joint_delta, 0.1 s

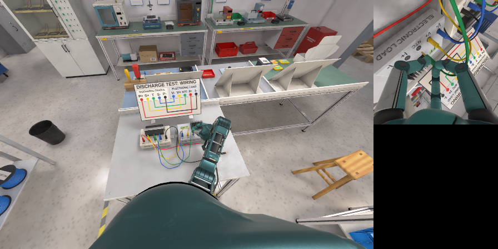R joints 38 26 83 16 -103 -68, 553 -188 116, 69 47 -55, 45 31 84, 7, tips 0 -21 152, 6 4 149, -6 3 149. Torso joints 704. Base. Camera 102 -19 791, 59 -15 -79, -25 -97 0

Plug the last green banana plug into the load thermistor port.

R501495495502512491493t500500500i493495495m508495495 B500500500
